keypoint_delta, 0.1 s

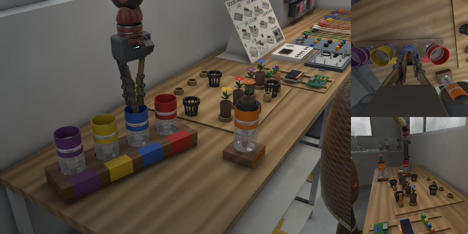R -120 436 927, 0 100 -1, 79 1 62, 16. Base. Camera 614, -1 47 88, 100 3 0

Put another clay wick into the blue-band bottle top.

R500506500503500503496500498 B500500500
